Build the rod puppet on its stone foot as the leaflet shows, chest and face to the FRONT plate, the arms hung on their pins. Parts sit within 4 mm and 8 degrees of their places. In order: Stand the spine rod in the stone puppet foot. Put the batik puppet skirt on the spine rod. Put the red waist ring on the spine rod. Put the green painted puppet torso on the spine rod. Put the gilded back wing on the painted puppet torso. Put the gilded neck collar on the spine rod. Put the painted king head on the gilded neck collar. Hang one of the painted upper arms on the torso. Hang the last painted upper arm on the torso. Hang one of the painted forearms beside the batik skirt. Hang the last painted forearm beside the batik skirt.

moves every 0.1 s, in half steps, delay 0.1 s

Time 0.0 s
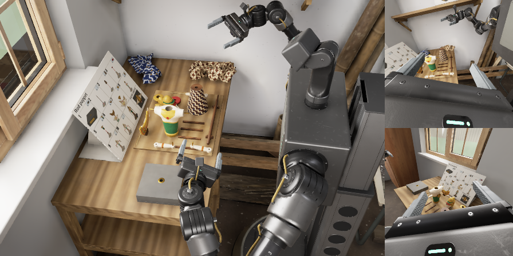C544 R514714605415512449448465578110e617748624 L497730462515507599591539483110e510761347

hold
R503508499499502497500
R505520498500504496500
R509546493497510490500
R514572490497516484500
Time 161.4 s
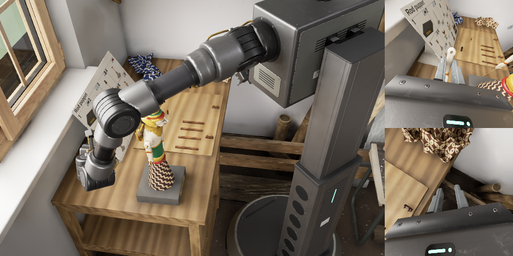C544 R544785620469582548585500553029e637727600 L411749489501543590599512493014e444668435

L515502476508502496500
L517502477508502496500
L518500475510502497500
L520500475510502495500
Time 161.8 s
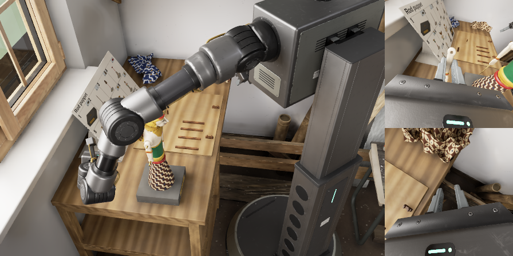C544 R544785620469582548585500553029e637727600 L414749484503539592599511492014e446673435

L520500469510502495500
L523500466510502497500
L521498465510502497500
L523498468510502497500
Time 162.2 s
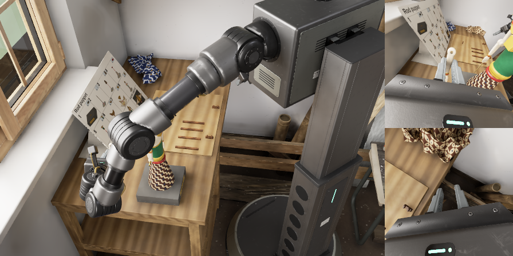C544 R544785620469582548585500553029e637727600 L418750479506532594599508491014e452681428

L521498467510502497500
L527498463512502496500e558550464
L536500456513502494500e569560464
L543504448515502495500e579562465
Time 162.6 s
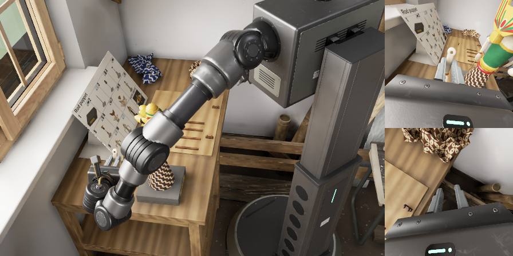C544 R544785620469582548585500553029e637727600 L423749472508526596599507490014e462689421

L548506439515504495500e582554464
L563508429517506494500e588550464
L574510421520506492500e588548471
L581514421522506493500e582538475
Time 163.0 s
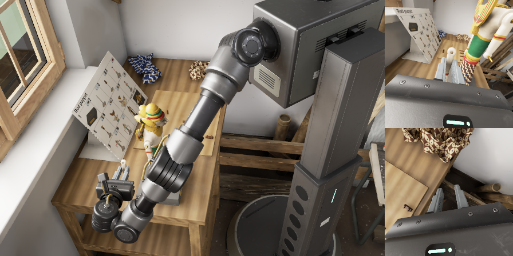C544 R544785620469582548585500553029e637727600 L433751460512516598599503488014e478700414

L576514432520504492500e564520477
L563510464515504495500e544506480
L546508496510504495500e525496484
L531506526e510488485
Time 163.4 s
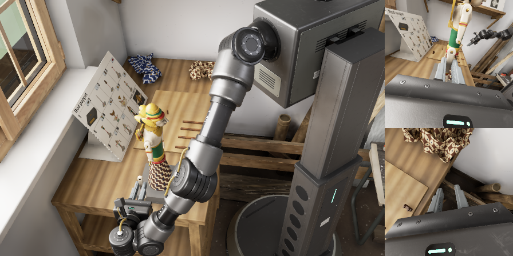C544 R544785620469582548585500553029e637727600 L448754447514503599599500486014e492705409

L517502540e500484487
L509500538e495486492
L504500525e495492496
L502500511e498496499
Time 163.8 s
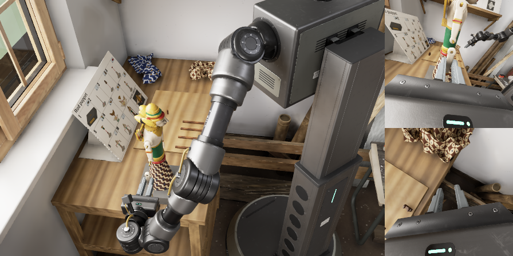C544 R544785620469582548585500553029e637727600 L452754453516500599599500484014e493702407

hold
hold
hold
L500496500
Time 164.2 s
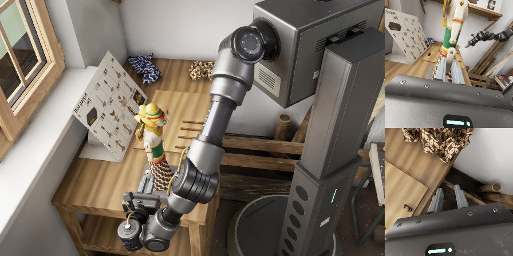C544 R544785620469582548585500553029e637727600 L452754454516501599599500484014e492702407

L500492500502500501500
L501486503
L503484503503498499500
L502486505
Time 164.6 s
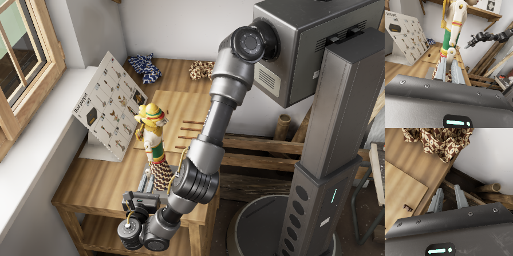C544 R544785620469582548585500553029e637727600 L452752455516500599599500484014e493700406

L502490505
L502494511
L503498514
L502500518
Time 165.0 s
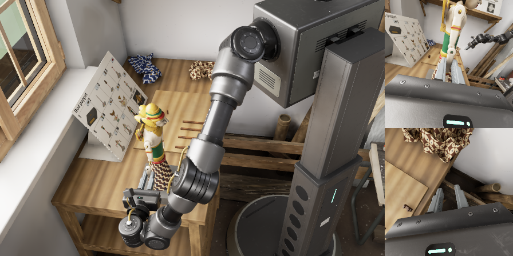C544 R544785620469582548585500553029e637727600 L453751456515499599599499485014e493699405

L504500518
L504500518
L504500518
L501498513
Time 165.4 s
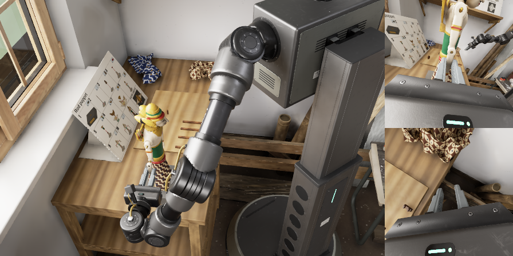C544 R544785620469582548585500553029e637727600 L454751460515499599599499485014e491698405

L501498509
L500498504
L501498503
hold
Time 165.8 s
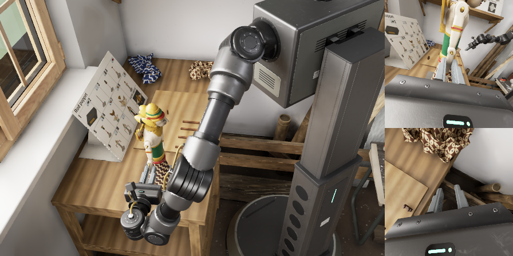C544 R544785620469582548585500553029e637727600 L454751462515499599599499485014e489697405

hold
hold
L500502500
hold
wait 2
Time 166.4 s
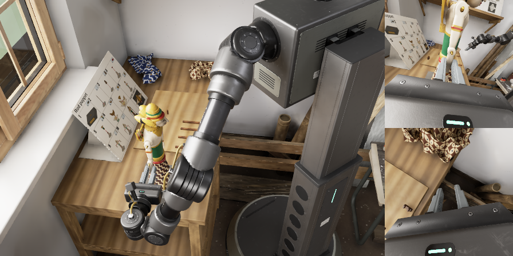C544 R544785620469582548585500553029e637727600 L454751462515499599599499485014e489697405

L500500500499500502515
hold
hold
hold
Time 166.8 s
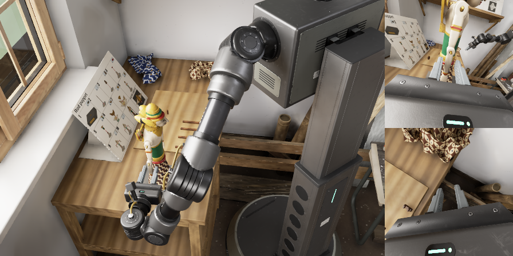C544 R544785620469582548585500553029e637727600 L454751462515499599599500485029e489696405

L500500496
L499500485
L495500466
L490500445
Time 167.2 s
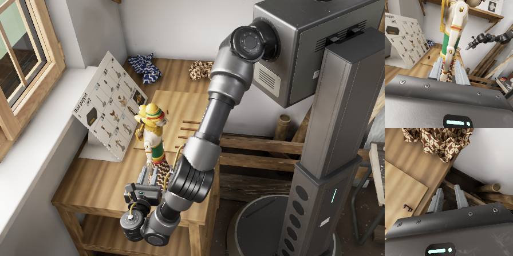C544 R544785620469582548585500553029e637727600 L453751460515499599599500485029e490697405

L489500427
L488502419
L487500425e507518511
L491500443e496504505
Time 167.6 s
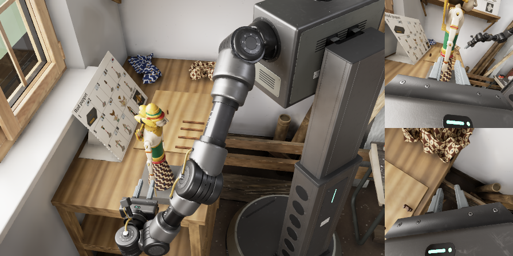C544 R544785620469582548585500553029e637727600 L451751445515500599599500485029e495702406

L495498468e494496500
L497498486500500500500e496496500
Le498498499
hold
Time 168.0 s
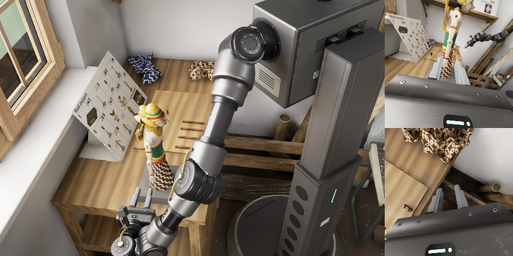C544 R544785620469582548585500553029e637728600 L450751439515499599599500485029e494702407

hold
hold
hold
hold
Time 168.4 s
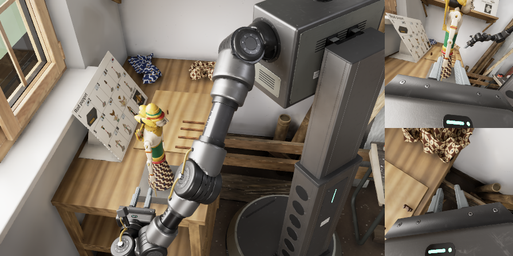C544 R544785620469582548585500553029e637728600 L450751439515499599599500485029e494702406

L502500501
hold
hold
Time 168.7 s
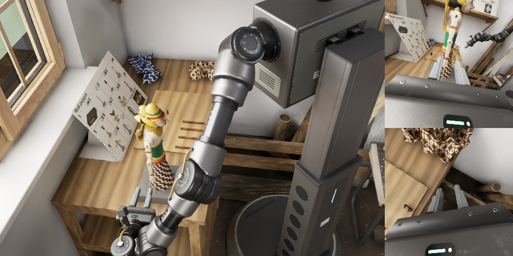C544 R544785620469582548585500553029e637728600 L450751439515499599599500485029e494702406

hold
L500500500
done
